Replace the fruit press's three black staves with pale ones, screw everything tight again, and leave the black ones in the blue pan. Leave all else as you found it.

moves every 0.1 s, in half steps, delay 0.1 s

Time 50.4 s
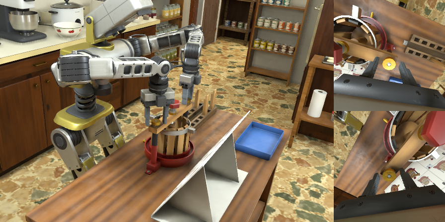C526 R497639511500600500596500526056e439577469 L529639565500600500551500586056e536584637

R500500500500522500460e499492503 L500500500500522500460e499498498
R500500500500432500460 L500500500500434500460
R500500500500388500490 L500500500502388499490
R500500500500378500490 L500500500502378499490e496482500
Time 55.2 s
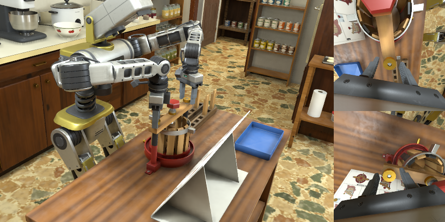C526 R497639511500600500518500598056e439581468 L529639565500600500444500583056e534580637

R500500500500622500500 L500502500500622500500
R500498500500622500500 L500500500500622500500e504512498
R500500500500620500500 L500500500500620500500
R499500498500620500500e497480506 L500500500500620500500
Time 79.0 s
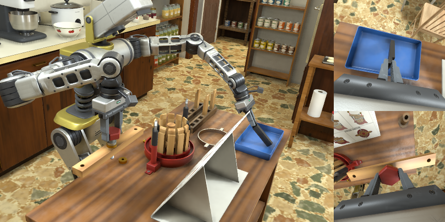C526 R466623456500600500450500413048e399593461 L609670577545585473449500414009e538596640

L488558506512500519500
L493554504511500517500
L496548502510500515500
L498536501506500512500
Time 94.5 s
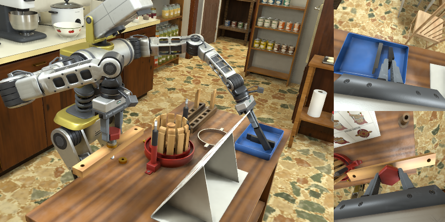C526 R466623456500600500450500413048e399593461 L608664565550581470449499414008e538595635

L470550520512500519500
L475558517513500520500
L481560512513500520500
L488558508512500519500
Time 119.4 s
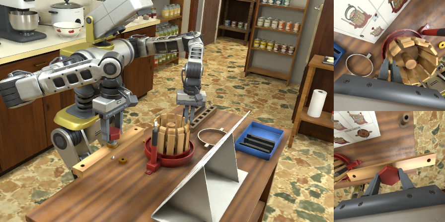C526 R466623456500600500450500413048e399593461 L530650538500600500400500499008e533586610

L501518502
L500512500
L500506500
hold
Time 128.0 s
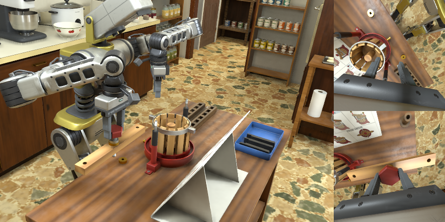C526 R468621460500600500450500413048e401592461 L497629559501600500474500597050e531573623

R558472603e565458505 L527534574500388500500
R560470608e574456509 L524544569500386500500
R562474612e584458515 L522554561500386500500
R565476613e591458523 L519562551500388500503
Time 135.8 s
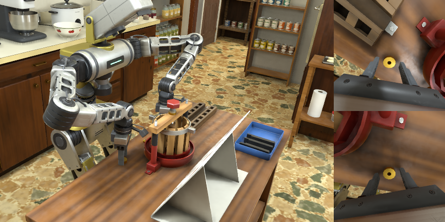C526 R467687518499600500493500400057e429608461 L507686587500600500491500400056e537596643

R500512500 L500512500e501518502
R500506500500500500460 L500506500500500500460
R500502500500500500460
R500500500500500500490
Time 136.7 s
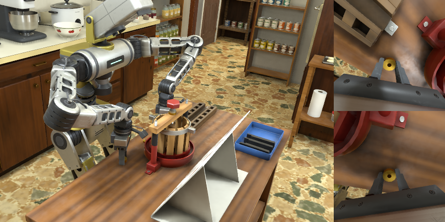C526 R467687518500600500493500400032e429609461 L507687587500600500491500400031e538598643

R506404499500492500500e492446497 L503402496500474500500e487444527
R514384497498486501500e493434499 L505382493500454500500e482432527
R522376495499480503500e495436503 L511372487500436500500e479432524
R534376492501478502500e501440506 L520372478500428500500e477436516
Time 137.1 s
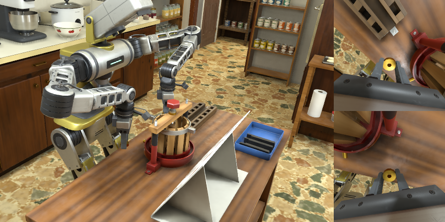C526 R469665518500600500501500400032e427599461 L508665586500600500517500401031e535588648

R548380489500476500500e510444511 L530376467501426502500e480440501
R562386486500476500500e523450515 L541384454501426502500e482444482
R572394483500478500500e535456520 L553396441500426500500
R582412480500480500500e543464523 L561416435500432500500
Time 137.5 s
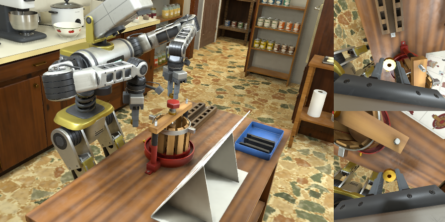C526 R480640515500600500518500402032e429587463 L515639578500600500566500425031e530575649

R586432478500482500500 L565438435500442500500
R570460482500488500500 L554464447500462500500
R547482487499494498500 L536484466499482498500
R523494493 L517496485
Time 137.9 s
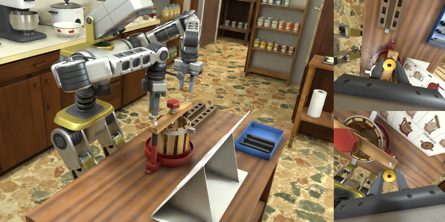C526 R496628511499600500529501404032e438581468 L527627566499600500588501453031e529568639

L506500495
hold
hold
hold
R499512503500484500500 L498512501500484500500
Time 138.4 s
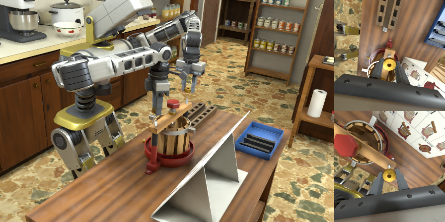C526 R497627510500600500530500404032e440581468 L529627565500600500589500454031e529568637

R499524503500472500500 L498524501500470500500
R500532500500478500500 L500532500500478500500
R499532498 L500532500
R500528500 L500528500
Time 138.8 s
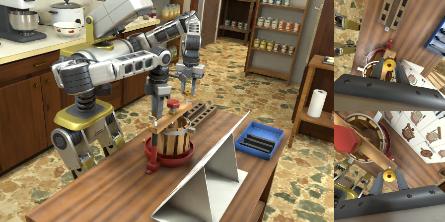C526 R497632511500600500542500409032e440584468 L529631565500600500594500467031e530569637

R500522500 L500522500
R500518500 L500518500
R500518500 L500518500
R500514500e500498500 L500514500
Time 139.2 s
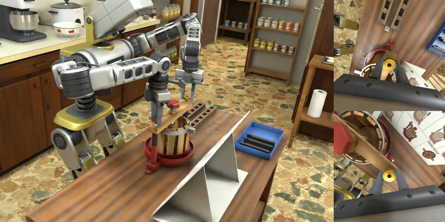C526 R497637511500600500543500410032e440586467 L529637565500600500594500467031e531571636

R500510500500508500500 L500510500500506500500
R500504500500548500500 L500504500500548500500
R500504500500594500500 L503504501500594500500
R500504500500616500500e500488504 L503504501500616500500
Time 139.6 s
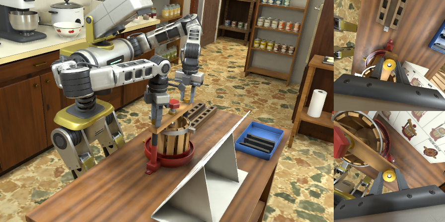C526 R497639511500600500520500402032e440586467 L528639565500600500584500446031e532574636

R501504502500620500500 L503504501500620500500
R501504502500622500500 L503504501500622500500e506518503
R501504502500622500500 L503504501500622500500
R503504501500622500500e497484504 L503504501500622500500
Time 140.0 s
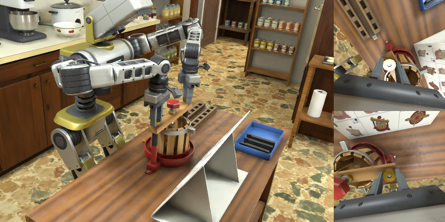C526 R497639511500600500446500416032e440583467 L528639565500600500523500403031e533577636

R503504501502622499500 L504504500500622500500
R503504501502622499500e496482505 L504504500500622500500
R502504499502620499500 L504504500500622500500
R502504499500620500500 L504504500500622500500e504514500
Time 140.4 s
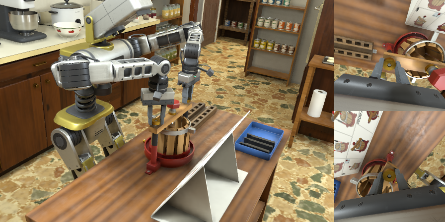C526 R497639511500600500400500499032e439579469 L528639565500600500431500428031e535582637

R502504499500622500500 L504504500500620500500
R502504499500622500500e497482506 L504504500500620500500
R502504499500622500500 L504504498500622500500
R502504499500622500500 L504504498500622500500
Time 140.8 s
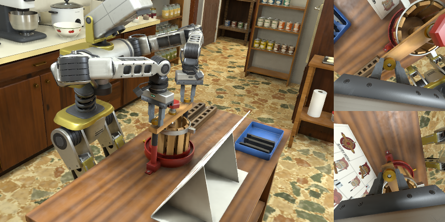C526 R497639511500600500436500577032e438576470 L528639565500600500400500508031e536585636

R502504499500622500500e497480508 L504504498500622500500e504512498
R502504499500622500500 L504504498500622500500
R502504499500620500500 L504504498500622500500
R501504497500620500500e497476511 L504504498500622500500
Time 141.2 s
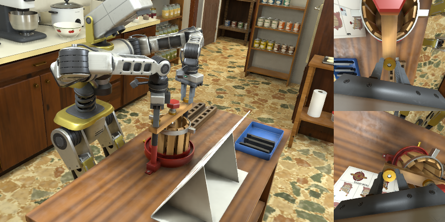C526 R497639511500600500509500600032e438573471 L528639565500600500434500575031e537587636

R501504497500622500500 L503504496500622500500
R501504497500622500500 L503504496500622500500e502508495
R499504498500620500500 L501504497500620500500
R500504500500620500500 L502504499500620500500
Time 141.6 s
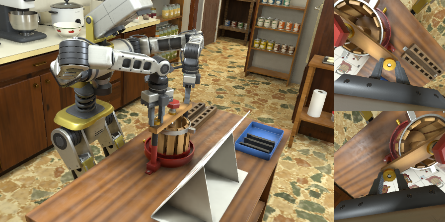C526 R497639511500600500583500556032e438568474 L528639565500600500517500599031e537590636

R500504500500620500500e500472518 L502504499500622500500
R500504500500620500500 L502504499500622500500
R500504500500614500500 L502504499500614500500
R500504500500572500500 L502504499500574500500
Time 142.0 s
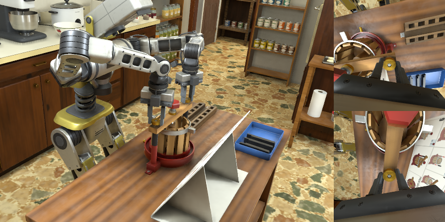C526 R497639511500600500596500472032e438562477 L528639565500600500587500550031e538592636

R500504500500526500500
hold
hold
R502500499500500500500
hold
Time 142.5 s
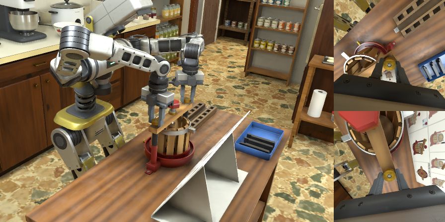C526 R497639511500600500582500442032e437560478 L528639565500600500598500520031e538594636

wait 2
R500502500500450500523 L502504499500452500525
R500504500500400500500 L502504499500402500500
R502502499500380500500 L502502499500380500500
R500500500500378500500 L502498499499378498500e497484499
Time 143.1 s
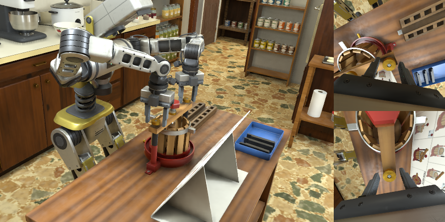C526 R497639511500600500597500474055e438563476 L529640565500600500586500552056e538593636

R500500500499378498500 L500498500500378500500
R500500500499378498500e501520488 L500500500500378500500
R500500500500378500500 L500500500500378500500
R500500500498378501500 L498500501500380500500
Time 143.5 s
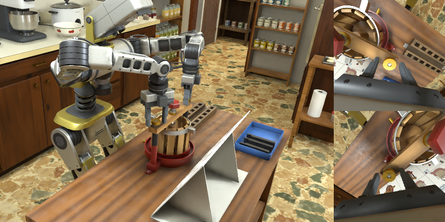C526 R498639511501600500573500568055e438570472 L529639565500600500502500600056e537590636

R500500500500380500500 L500500500500380500500e497486504
R500500500500380500500 L500500500500378500500
R500500500500378500500e501516493 L500498500500378500500
R500500500500378500500 L500498500500378500500
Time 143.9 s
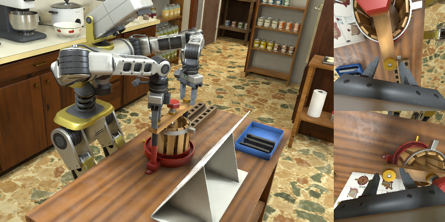C526 R498639511500600500504500600055e438574470 L529639565500600500431500572056e537588636

R500500500500378500500 L500500500500378500500
R500500500500378500500e502516495 L500500500500380500500e496482502
R500500500500380500500 L500500500500380500500
R500498500500380500500 L500498500500378500500
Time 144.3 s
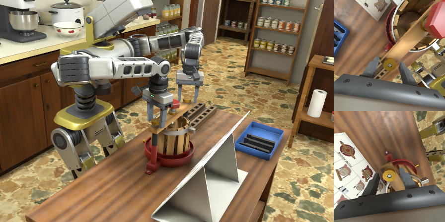C526 R498639511500600500417500556055e439578469 L529639565500600500402500480056e536584636

R500500500500378500500e503514496 L500500500500378500500
R500500500500378500500 L500500500500378500500
R500498500500378500500 L500500500500378500500e493478499
R500498500500378500500 L500498500500380500500
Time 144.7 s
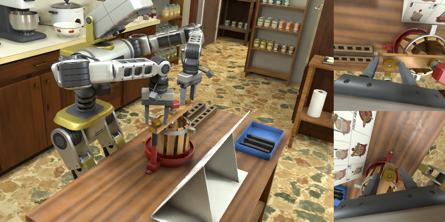C526 R498639511500600500404500471055e439582468 L529639565499600500455500411056e535581637

R500500500500380500500 L500498500500380500500
R500502500498380501500e504510498 L500500500500378500500
R500500500500378500500 L500500500502378499500
R500498500500394500460 L500500500500394500460
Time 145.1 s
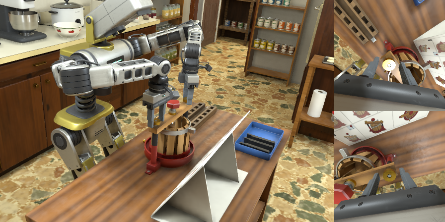C526 R497639511500600500463500407055e440585467 L529639565500600500541500409056e534577636

R500500500500478500460 L500500500500478500460
R500500500500568500460e499488503 L500500500500568500461
R500502500500612500467 L502500499500612500500
R500502500500622500500 L502500499500622500500
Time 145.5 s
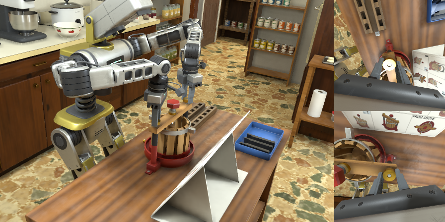C526 R497639511500600500471500404033e440585467 L529639565500600500548500413033e534577636

R500502500500622500500e498484505 L502500499500624500500e504514500
R500502500500622500500 L502500499500622500500
R502502499500622500500 L502500499500622500500
R502502499500622500500e498484505 L502500499500622500500
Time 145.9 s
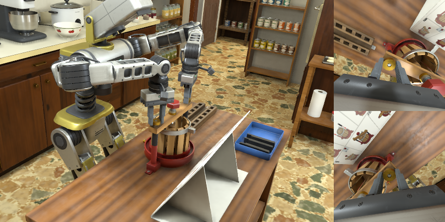C526 R497639511500600500404500474032e439581468 L529639565500600500452500412033e535582636

R502502499500622500500 L502500499500622500500
R500502500500622500500 L503500501500620500500
R500502500500622500500e497480506 L503500501500620500500e503510501
R500502500500622500500 L503500501500622500500
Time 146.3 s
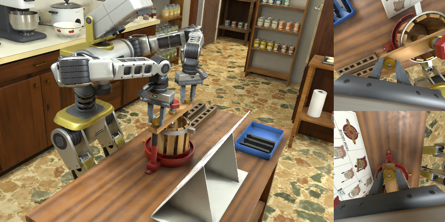C526 R497639511500600500419500559032e439577469 L529639565500600500402500483033e536585636

R502502499500622500500 L503500501500622500500
R502502499500620500500e497480508 L503500501500622500500
R502502499500622500500 L503500501500622500500
R500502500500622500500 L504500500500622500500e502508499
